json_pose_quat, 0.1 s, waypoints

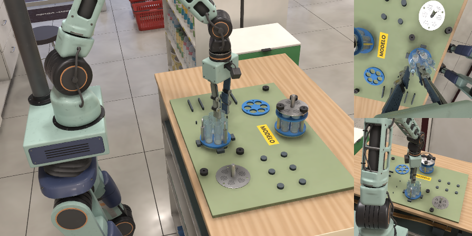R 459 1 122, 2 1 -100, -87 -50 -2, 24. Base. Camera 148 -1032 832, 13 82 -56, 98 -20 -7
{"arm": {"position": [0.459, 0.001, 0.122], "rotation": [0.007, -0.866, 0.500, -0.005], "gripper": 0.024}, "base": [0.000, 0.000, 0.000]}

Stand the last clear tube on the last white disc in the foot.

{"arm": {"position": [0.458, 0.000, 0.113], "gripper": 0.014}}
